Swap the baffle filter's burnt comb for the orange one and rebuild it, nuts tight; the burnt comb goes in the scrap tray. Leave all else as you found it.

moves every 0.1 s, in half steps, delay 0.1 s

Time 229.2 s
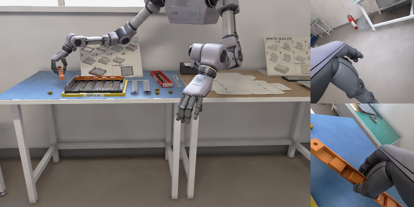C520 R350590646500600500413500451018t516525624i521559626m505558625r488557622l470554608e446540690 L531584458500600500567500574096t515512623i526395624m505394625r484394622l460398603e587551545

R581480428498462499500
R582490427500462497500
R580496430500462497500
R577498430498460499500
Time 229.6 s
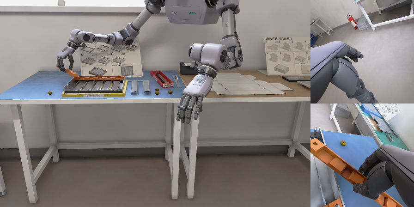C520 R367585631500600500429500430018t516525624i521559626m505558625r488557622l470554608e451542694 L532584458500600500567500574096t515512623i526395624m505394625r484394622l460398603e587551545

R576500432498460499500
R576502432498462499500
R576500432500462500500
R577500430501460498500
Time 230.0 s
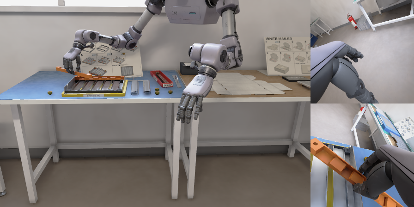C520 R383585617500600500451500413018t516525624i521559626m505558625r488557622l470554608e456548689 L531584458500600500567500574096t515512623i526395624m505394625r484394622l460398603e587551545

R577500430500462497500
R580498427498462499500
R584498428500462500500
R585500426500462500500
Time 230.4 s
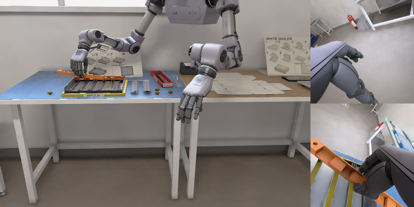C520 R399585602500600500477500403018t516525624i521559626m505558625r488557622l470554608e462554678 L531584458500600500567500574096t515512623i526395624m505394625r484394622l460398603e587551545

R578500429500466500500
R567500440501472498500
R552498454500480497500
R536498469498488499500
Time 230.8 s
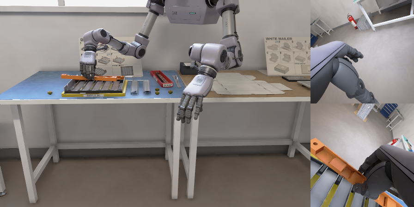C520 R416585588499600500502500400018t516525624i521559626m505558625r488557622l470554608e472559662 L532584458500600500567500574096t515512623i526395624m505394625r484394622l460398603e587551545

R516498485500494500500
hold
R500500500
R500500500
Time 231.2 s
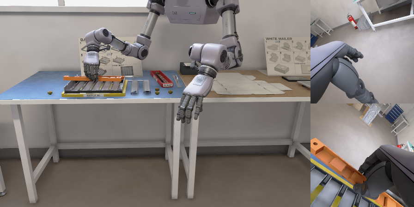C520 R420584584500600500508500400018t516525624i521559626m505558625r488557622l470554608e475560657 L532584458500600500567500574096t515512623i526395624m505394625r484394622l460398603e587551545

R500502500
R499506504501496498500
R500514510500492497500
R499518514500492497500
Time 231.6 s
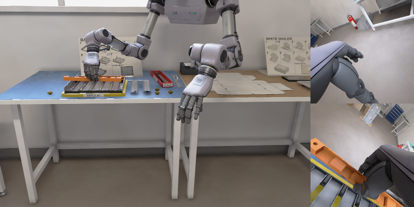C520 R421585584500600500509500400018t516525624i521559626m505558625r488557622l470554608e474560657 L532584458500600500567500574096t515512623i526395624m505394625r484394622l460398603e587551545

R501518516500492497500
R501514508
R502512501
R500510497
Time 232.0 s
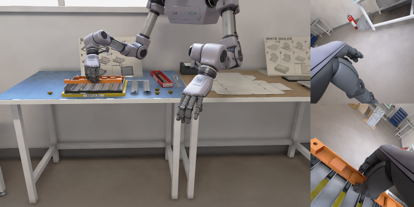C520 R421589586502600500514500401018t516525624i521559626m505558625r488557622l470554608e473559660 L531584458500600500567500574096t515512623i526395624m505394625r484394622l460398603e587551545

R500508497
R498504499
R498502503
R499502504
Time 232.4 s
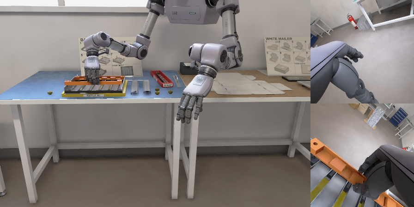C520 R421591586502600500514500401018t516525624i521559626m505558625r488557622l470554608e474560660 L531584458500600500567500574096t515512623i526395624m505394625r484394622l460398603e587551545

R502502504
R504502501
hold
R501500498
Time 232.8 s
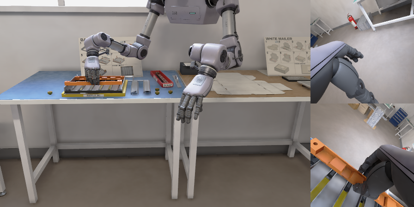C520 R421591586502600500514499401018t516525624i521559626m505558625r488557622l470554608e474560660 L531584458500600500567500574096t515512623i526395624m505394625r484394622l460398603e587551545

R500502497
hold
R500500500
R499500502
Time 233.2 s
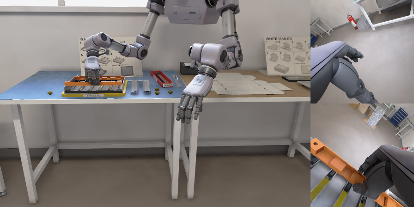C520 R421591586502600500514500401018t516525624i521559626m505558625r488557622l470554608e474560660 L531584458500600500567500574096t515512623i526395624m505394625r484394622l460398603e587551545

hold
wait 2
R500502500
R500506500
R500510500
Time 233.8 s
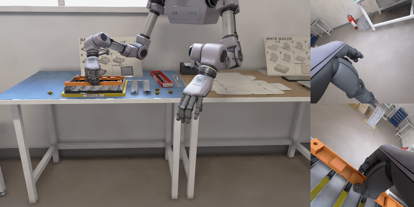C520 R421592586502600500514500401018t516525624i521559626m505558625r488557622l470554608e474560660 L531584458500600500567500574096t515512623i526395624m505394625r484394622l460398603e587551545

R500512500
R500512500
R500510500500500503500
R500510500
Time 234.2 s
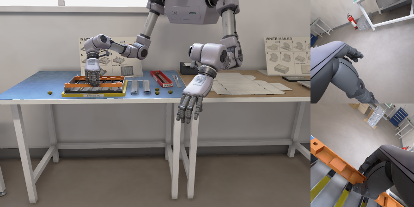C520 R421594586502600500514500401018t516525624i521559626m505558625r488557622l470554608e474560660 L531584458500600500567500574096t515512623i526395624m505394625r484394622l460398603e587551545

R500510500
R500512500
R500512500
R500510500
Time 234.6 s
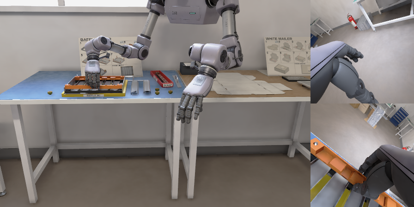C520 R421596586501600500514500401018t516525624i521559626m505558625r488557622l470554608e475560660 L531584458500600500567500574096t515512623i526395624m505394625r484394622l460398603e587551545

R500508500
hold
hold
hold
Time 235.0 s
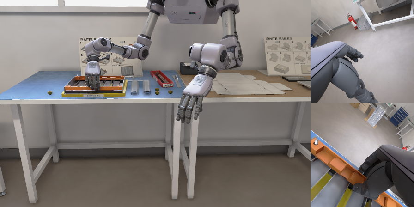C520 R421598586501600500514500401018t516525624i521559626m505558625r488557622l470554608e476560660 L531584458500600500567500574096t515512623i526395624m505394625r484394622l460398603e587551545

R500500500t501515496i499493498m500496498r500497499
Rt500501500i500499500m500499500r500499500
Rt500499500i500501500m500501500r500501500l500501500
hold
Rt500500499i500501500m500501500r500501500l500502500
Ri500501500m500501500r500502500
